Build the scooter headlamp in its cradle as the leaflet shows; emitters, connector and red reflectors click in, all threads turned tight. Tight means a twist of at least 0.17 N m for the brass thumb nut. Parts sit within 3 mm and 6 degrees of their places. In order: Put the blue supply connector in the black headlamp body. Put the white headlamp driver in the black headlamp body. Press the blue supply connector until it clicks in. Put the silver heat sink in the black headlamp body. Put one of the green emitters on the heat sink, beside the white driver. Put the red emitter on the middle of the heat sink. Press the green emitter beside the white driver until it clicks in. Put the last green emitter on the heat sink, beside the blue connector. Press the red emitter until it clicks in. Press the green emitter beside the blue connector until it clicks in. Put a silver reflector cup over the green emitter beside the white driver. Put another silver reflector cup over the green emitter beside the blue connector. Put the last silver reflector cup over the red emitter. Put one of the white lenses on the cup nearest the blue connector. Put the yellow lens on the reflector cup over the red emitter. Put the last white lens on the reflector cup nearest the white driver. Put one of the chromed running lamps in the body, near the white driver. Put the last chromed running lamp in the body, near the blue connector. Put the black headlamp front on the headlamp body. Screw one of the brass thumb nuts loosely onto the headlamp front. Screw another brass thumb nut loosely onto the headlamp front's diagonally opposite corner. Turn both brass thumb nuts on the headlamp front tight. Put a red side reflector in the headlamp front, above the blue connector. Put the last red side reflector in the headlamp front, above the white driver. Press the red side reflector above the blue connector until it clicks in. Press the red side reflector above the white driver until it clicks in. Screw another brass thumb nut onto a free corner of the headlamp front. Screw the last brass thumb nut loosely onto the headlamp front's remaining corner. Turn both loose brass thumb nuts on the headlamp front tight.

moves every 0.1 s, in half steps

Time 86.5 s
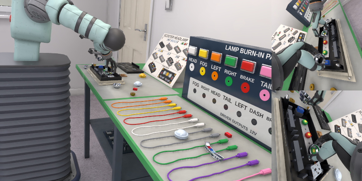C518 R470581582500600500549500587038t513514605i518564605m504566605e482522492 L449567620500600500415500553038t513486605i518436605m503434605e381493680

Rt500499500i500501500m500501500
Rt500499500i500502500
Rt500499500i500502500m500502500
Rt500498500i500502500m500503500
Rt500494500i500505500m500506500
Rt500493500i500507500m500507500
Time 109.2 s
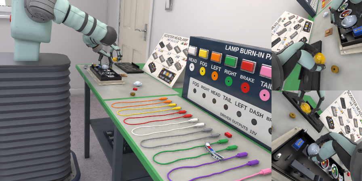C518 R459579611500600500593500538039t512512604i518564605m503564606e470524536 L471573651501600500416501554039t512487604i518436605m503435605e385503679

hold
Rt501518497i499490498m501494498
Rt500508499i500495499m500497499
Rt500499500i500501500m500501500
hold
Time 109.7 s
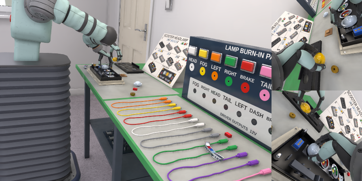C518 R459579611500600500593500538042t512511605i518565605m503565606e470524536 L471573651501600500416500554039t513487604i518436605m503435605e386503679

Rt500498500i500502500m500502500
Rt500498500i500502500m500502500
Rt500496500i500504500m500504500
Rt500494500i500507500m500508500
Rt500496500m500506500
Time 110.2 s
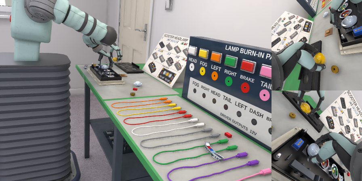C518 R459579611500600500593500538052t512506605i518571606m503571606e470524536 L471573651501600500416501554039t513487604i518436605m503435605e386503679

Rt500498500
Lt499487498m501506498
R499482497 L498492495
R499462497 L499484490
R505456491500498500500t500501500 L497480473500496500500
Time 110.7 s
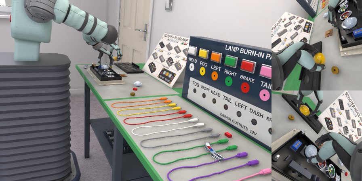C518 R459574611500600500593500538056t512505605i518573605m503573606e470522535 L471572649501600500415501553039t512487604i518436605m504435605e385502679

R514464483500496500500 L494482453500494500500
R537476463500490500500 L491486433500492500500t501487498
R561486440500482500500e548482422 L491488417500490500500t502485498i499509499m500507499
R577494424500476500500e550482398 L491490410499488502500t502483497i499510498m500508498
R583498421500476500500e543484386 L492490408499488502500t502481497i499511498
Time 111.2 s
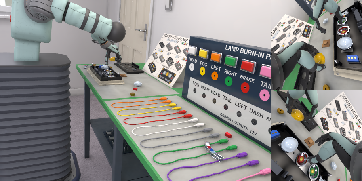C518 R471570599500600500587500549055t512506605i518573605m503573606e480517519 L469569632500600500411500546039t513487604i518436605m503435605e389500678

R583500421500476500500e531482387 L489490409500488500500
R583502421500474500500e521480388 L488490411500488500500
R583500421500474500500e512476392 L490490412500488500500
R583502421500476500500e504474399 L490492412497488501500
R583502421500476500500e498470409 L491496417497490501500
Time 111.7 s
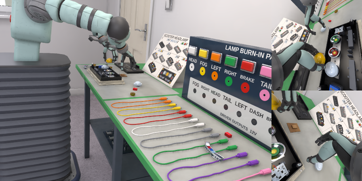C518 R497571575500600500571500570055t512506605i518573605m503573606e485511488 L466568606500600500406500535039t513487605i517436605m503435605e399507673

R582504422500476500500e493470423 L492504429500492500500
R567512437500480500500 L493510450500494500500
R548522456500484500500 L495516472500496500500t501484497i500509498
R526524473500490500500 L496518486500498500500t500487498i500507499m500506499
R509520489 L497516494
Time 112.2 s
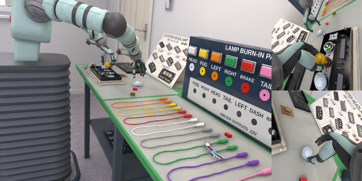C518 R511576562500600500560500580055t512506605i518573605m503573606e483507475 L465572596500600500405500531039t513487605i518436605m503435605e406514667

R501512498 L497510498
hold
hold
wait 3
R495496502 L497498501
hold
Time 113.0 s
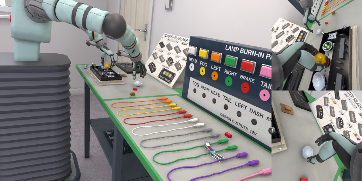C518 R511578562500600500560500580055t512506605i518573605m503573606e482508475 L464573596500600500405500531039t513487605i518436605m503435605e406516667

L497496501
hold
hold
R497522501t501497500i500503500m500503500 L499512497
R499542502 L500524496
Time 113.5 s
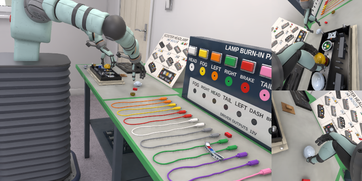C518 R510580562500600500560500580055t512505605i518574605m503573606e482510475 L464574596500600500405500531039t513487605i518436605m503435605e406516667

R500538500i500502500 L499522497
R498526499t500499500 L498514499
R498516499 L498510499
R497510501 L498506499
R498504499
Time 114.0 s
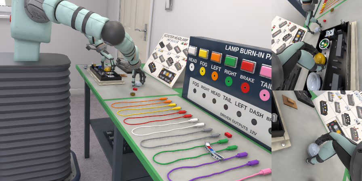C518 R511588562500600500560500580060t513503605i518576606m503576606e481515477 L465579596500600500405500531039t513487605i518436605m503435605e405520666

R498500499
hold
hold
Rt500502500i500498500m500498500 Lt500490499i500506500m501505499
Rt500508500i500492500m500492500 Lt500497500i500502500m500502500
Rt500511500i500489500m500488500 Lt500501500i500499500m500499500
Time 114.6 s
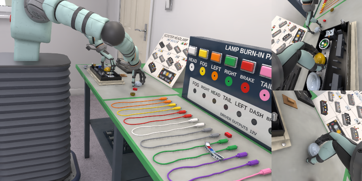C518 R511588562500600500560500580056t513505605i518573606m503574606e481515477 L465579596500600500405500531040t512488605i518436606m503435605e405520666

Rt500511500i500489500m500489500 Lt500501500
Rt500502500i500499500m500499499 Lt500501500i500498500m500498500
Rt500508499i500496499m501498499 Lt500502500i500497500m500497500
Rt501515498i500492499m501497499 Lt500505500i500494500m500494500
Rt501518497i500489498m500494499 Lt500506500i500493500m500494500
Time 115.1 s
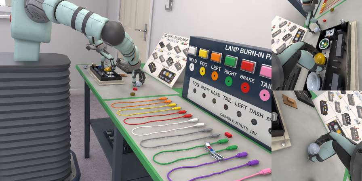C518 R511588562500600500560500580041t513513605i518566605m504566605e481515477 L465579596500600500405500531047t512491605i518432606m503431605e405520666

Rt501516497 Lt500504500i500495500
Rt501517497i499487498m500491498
R498492499 L498494499
R498474499 L498476499
R496456500 L497458501
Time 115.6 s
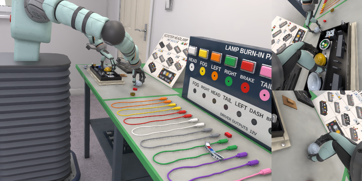C518 R511586562500600500560500580039t513513605i518565605m503565605e482514476 L465577596500600500405500531055t512495605i518427606m503427605e405519666

R493446501 L493452505500508500500
R492444502 L486458513500520500500
R485454506 L475470525500540500500
R481464510500502500500 L463482537502556501500
R477474512500504500500 L457492545500568500500
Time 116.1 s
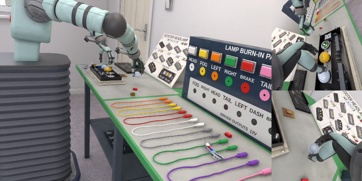C518 R508574564500600500561500579039t513513605i518565605m503565605e483507475 L460568601500600501417499556055t512495605i518427606m503427605e400506673

R473480512500504500500 L455500548499576502500
R461486517500504500500 L457504549499576502500
R449490522500506500500 L457504549500576500500
R442490525500508500500e506506526 L453506547500578500500
R439488528500508500500 L453506547497578501500
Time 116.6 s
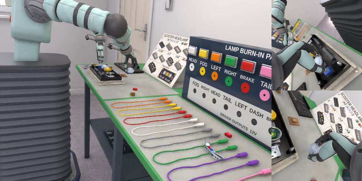C518 R499571568500600500565500576039t513513605i518565605m503565605e484508479 L449569613500600501467499594055t512495605i518427606m503427605e391498678

R437488527500508500500 L452506549499578502500
R436490528500508500500 L452506549499578502500
R437490527500508500500 L453506547501578503500
R437490527500508500500 L453506547502578501500
R441492524500506500500 L453506547502578501500e514496496
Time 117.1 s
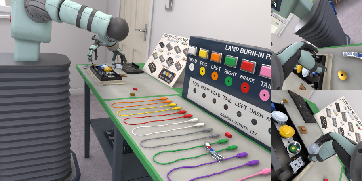C518 R480568577500600500571500570039t513513605i518565605m503565605e485512490 L436572628501600500545500589055t512495605i518427606m503427605e389500678

R449494522500506500500 L453508547502578501500e514494496
R461500517 L452508549502578501500
R474508510500504500500 L452508549502578501500
R482512504 L455510548503578502500
R488514500 L457514545503574502500
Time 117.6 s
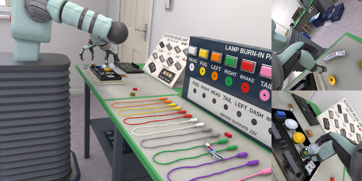C518 R471569582500600500574500567039t513513605i518565605m503565605e484517498 L425574640501600499590499543055t512495605i518427606m503427605e389499678

R493514501t500518496m501493498 L468516533502554501500
R496512500 L481516517502530501500
R498506499 L493508505502512501500
hold
L498498499
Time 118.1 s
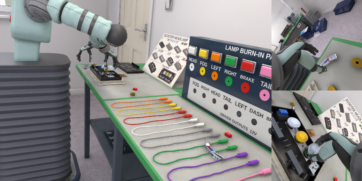C518 R470573582500600500574500567039t513513604i518565605m503565605e483519498 L420578647500600499599500510055t512495605i518427606m503427605e388501678

hold
hold
hold
R499498497
R500498496
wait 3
Li499499500m501501500
Lt500503500i498495500m501510497
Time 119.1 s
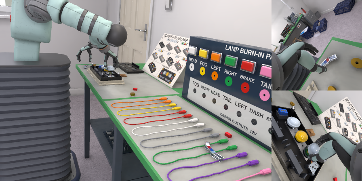C518 R470573582500600500574500567039t513513604i518565605m503565605e483519498 L419578647500600500599500511055t512495605i518427606m503427605e388501678

Lt500509500i497489500m501528483
Lt500514499i496486499m501534467
Rt502519497 Lt501513498i497489498m501525465
Li498495498m501511476
hold
